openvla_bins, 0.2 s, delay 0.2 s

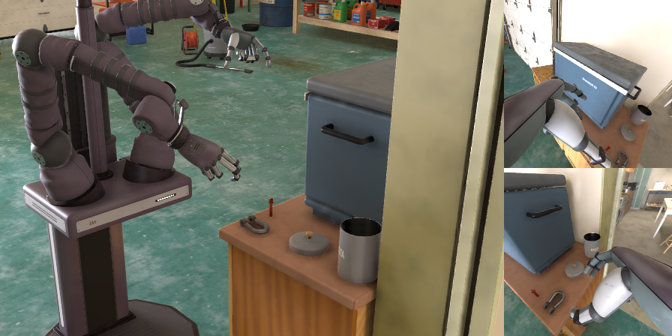R -84 7 1766, 30 55 78, 85 23 -48, 70, tips 15 0 140, 24 85 141, 6 85 141, -9 32 70, -22 32 63. L -14 -319 2069, 18 90 -41, -97 9 -21, 82, tips 15 25 137, 15 -109 141, 7 -35 80, -9 -32 70, -22 -32 63. Camera 912, 0 -93 -38

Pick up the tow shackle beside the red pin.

140 135 145 115 105 117 159 128 128 128 128 128 128 128 128 128 128 128 128 128 128 128 128 128 128 128 128 128 183 128 128 128 128 128 128 128 128 128 128 128 128 128 128 128
